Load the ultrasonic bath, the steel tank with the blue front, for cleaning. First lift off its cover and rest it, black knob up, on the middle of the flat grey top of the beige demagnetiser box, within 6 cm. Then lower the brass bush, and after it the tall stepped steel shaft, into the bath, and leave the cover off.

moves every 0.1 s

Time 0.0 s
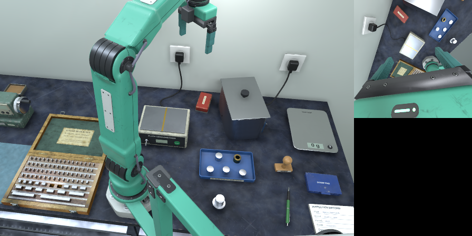C550 R514628433500600500564500423110

hold
R505504501500501500500
R513511502500502500495
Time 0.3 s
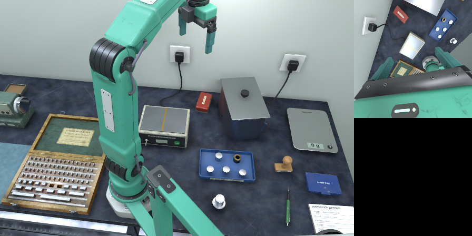C550 R514628433500600500563500423110

R526521505500504500500
R540532507500506500480
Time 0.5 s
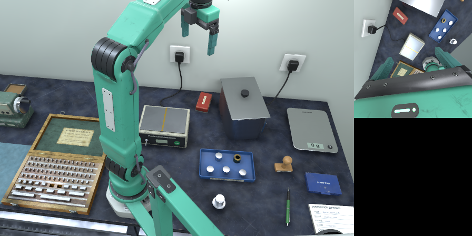C550 R517630434500600500562500422105

R550540509500509500500
R556545510500511500484
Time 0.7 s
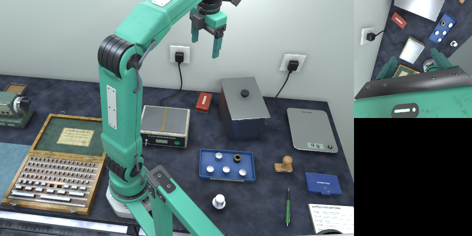C550 R524636435500600500559500419090

R559547510500513500500
R560548510500513500486
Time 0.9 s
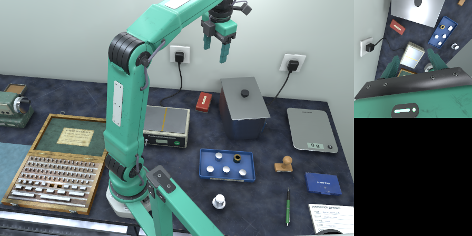C550 R533643437500600500554500416074

R559550510500513500500
R558552510500513500500
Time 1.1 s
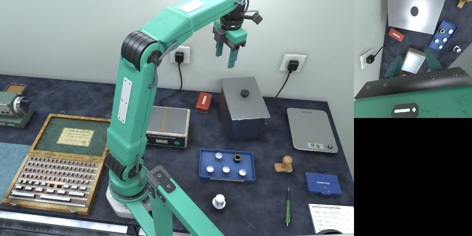C550 R542650439499600499548500412060

R555554509501512499500
R552557509501511499500
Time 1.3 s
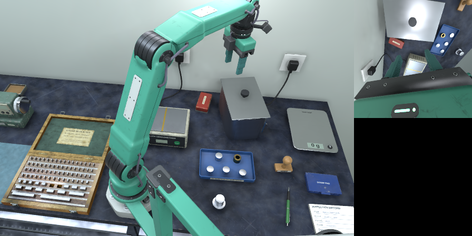C550 R551658440499600499542500409060

R545560508501508499500
R537562506500506500497
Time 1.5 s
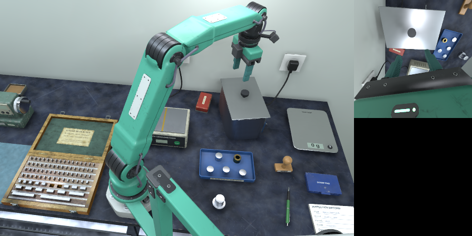C550 R559667442500600500537500407060

R527556505500504500497
R517546503
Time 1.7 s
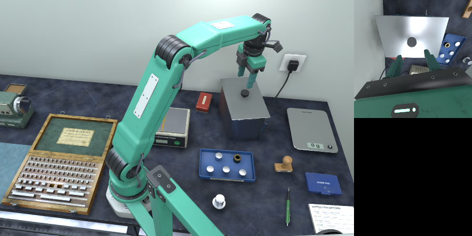C550 R564677443499600500534500406057

R508531502
hold
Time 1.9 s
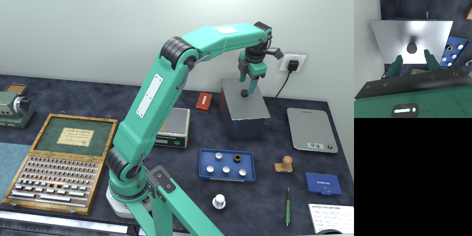C550 R565683443500600500533500406057

hold
R500502500
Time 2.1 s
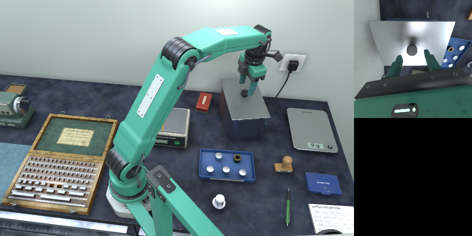C550 R566685443500600500533500406057

hold
hold
R501507500
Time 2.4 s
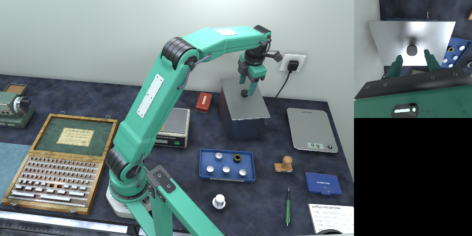C550 R566685443500600500533500406057

R501514501
R502521501
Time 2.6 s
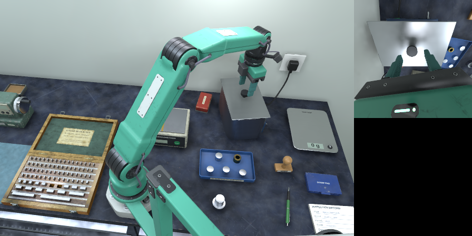C550 R566686443500600500533500406057

R502523501
R501521501
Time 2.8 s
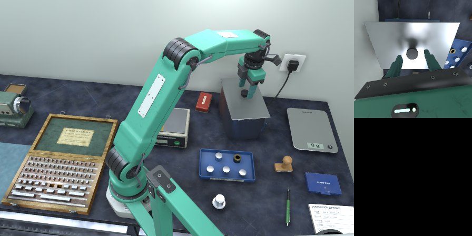C550 R566690443500600500533500406057

R501518501
R501512501
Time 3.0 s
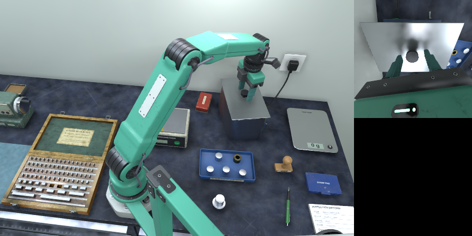C550 R566693443500600500533500406057

hold
hold
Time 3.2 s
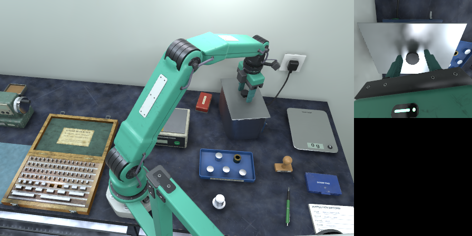C550 R566694444500600500533500406057

hold
hold
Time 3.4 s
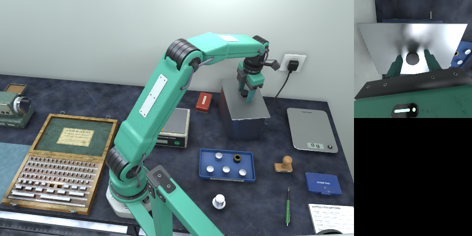C550 R566694444500600500533500406057

R500500500500500500460
R500500500500500500460
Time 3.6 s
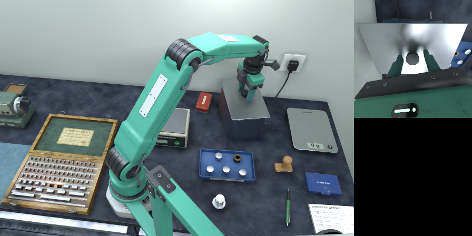C550 R566694444500600500533500406042

R500500500500500500460
R500500500500500500468
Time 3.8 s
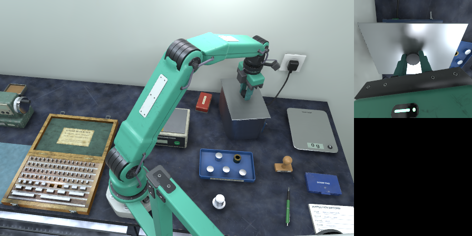C550 R566694444500600500533500406030

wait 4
R500492500
R499484500
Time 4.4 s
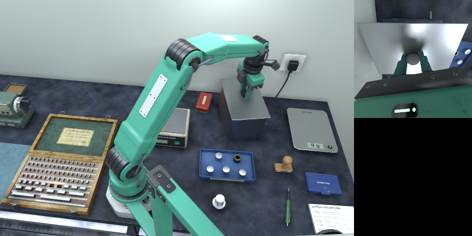C550 R566694444500600500533500406030

R495473499500499500500
R487467497500496500500
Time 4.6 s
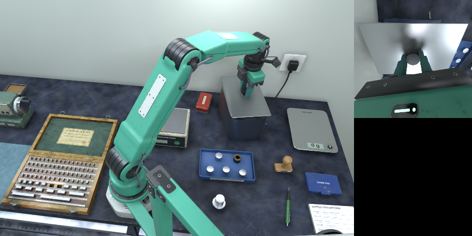C550 R566690444500600500534500406030

R472471493500490500500
R458479489500483500500
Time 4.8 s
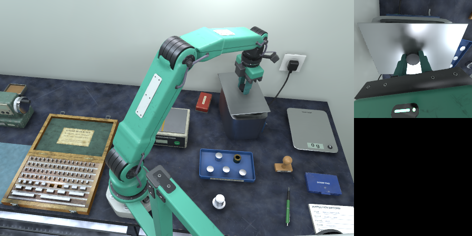C550 R562685443500600500539500408030

R449489487500478500500
R447496486500476500500
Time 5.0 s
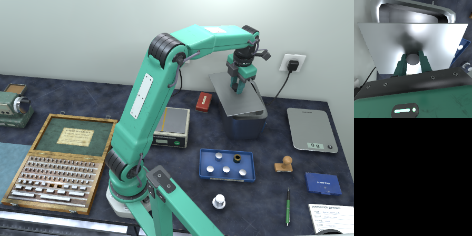C550 R554683440500600500549500413030

R449500487500475500500
R451502487500475500500
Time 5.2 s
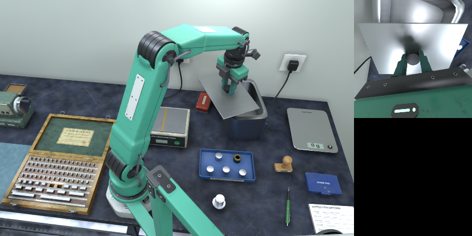C550 R546684438500600500561500420030

R453503488500474500500
R455504489500474500500
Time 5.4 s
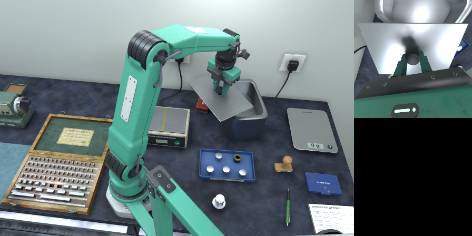C550 R539684436500600500571500430030

R456504489499474500500
R457505489499475501500
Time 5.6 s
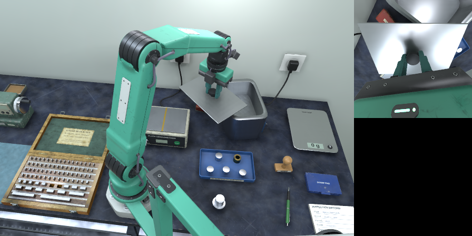C550 R532685434500600500580500440030

R457505489499475500500
R457505489500475500500
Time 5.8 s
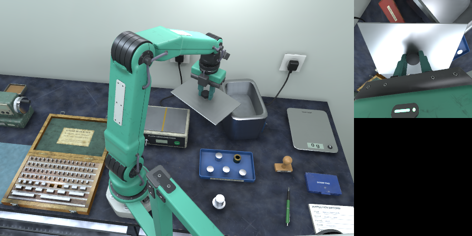C550 R525686433500600500587500451030

R457506489500474500500
R456506489500474500500
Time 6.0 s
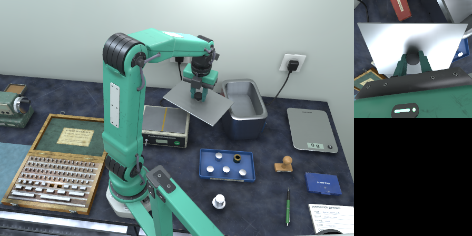C550 R519687431500600500593500464030

R455507489500474500500
R454508488500475500500
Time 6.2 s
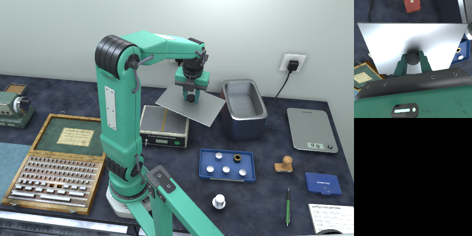C550 R512688429500600500597500477030

R451511487500475500500
R448514486499475500500
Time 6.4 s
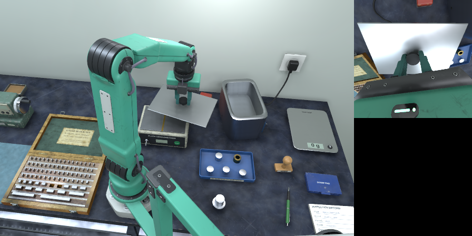C550 R504690427500600501600500490030

R447519486499476500500
R450525487499479500500
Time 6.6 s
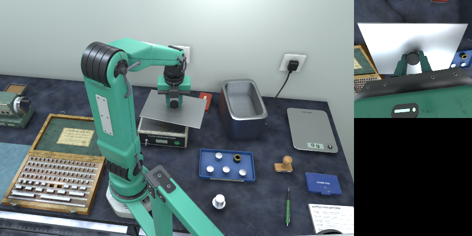C550 R496693425500600500600500504030

R463530491500486500500
R478534494500492500500
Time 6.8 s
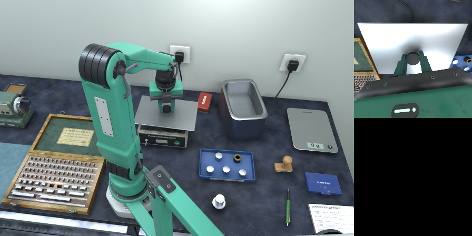C550 R490697423500600500599500512030

R490531497
R497525499
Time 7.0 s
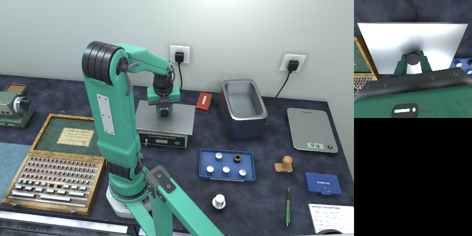C550 R489703423500600500599500513030

R499515500
hold
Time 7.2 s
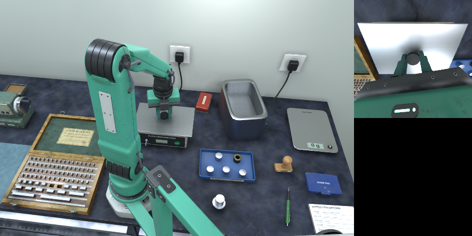C550 R489705423500600500599500513030

hold
hold
hold
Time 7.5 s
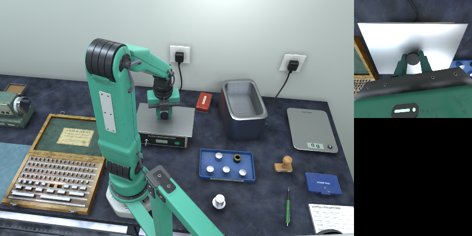C550 R489705423500600500599500513030

R500501500500500500523
hold
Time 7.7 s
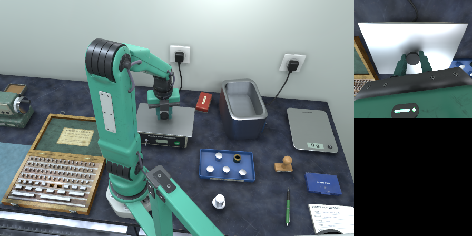C550 R489705423500600500599500513043

hold
hold
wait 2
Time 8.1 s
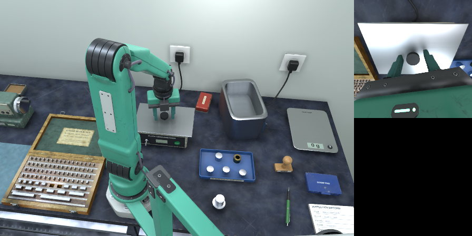C550 R489705423500600500599500513053

R501489499
R504478498
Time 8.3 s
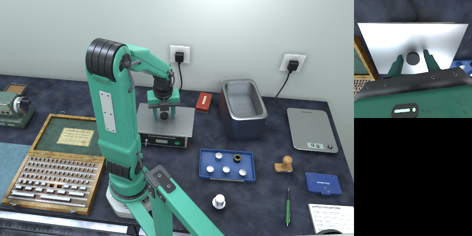C550 R489705423500600500599500513053

R516468493
R531466485
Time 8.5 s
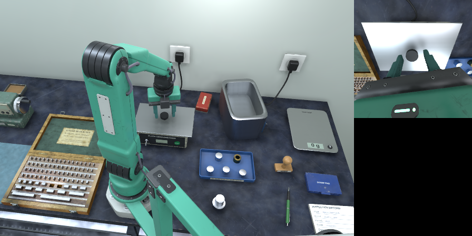C550 R490701422500600500599500513053

R548475477
R560487471500501500500
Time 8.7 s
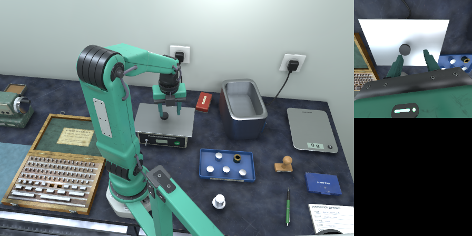C550 R496696420500600500599500513053

R567500468
R570508466
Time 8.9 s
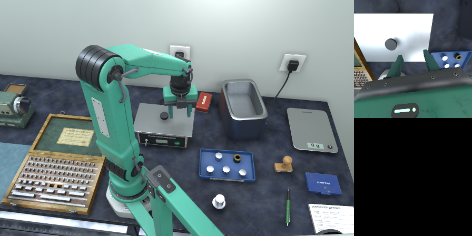C550 R506695415500600500599500513053

R571513466500501500500
R571515466500501500500
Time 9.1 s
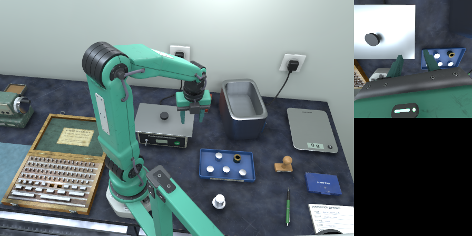C550 R517696410500600500599500512053

R571517466
R570520466500501500500
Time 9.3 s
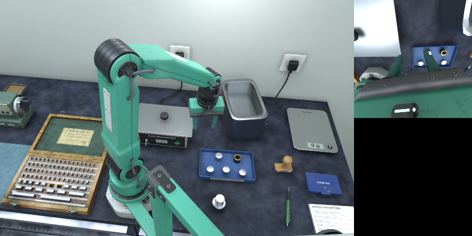C550 R528698405500600500599500512053

R569524467
R567529468500501500500
